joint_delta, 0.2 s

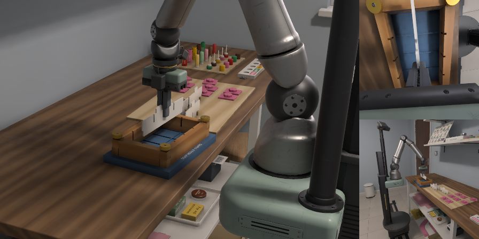R joints -18 20 -41 129 21 38 57, 400 -120 117, 0 -1 -100, -100 9 0, 2. Torso joints 502. Base. Camera -169 1185 639, 35 -87 -36, -92 -38 4

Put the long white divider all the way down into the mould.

R510510510504514487487498
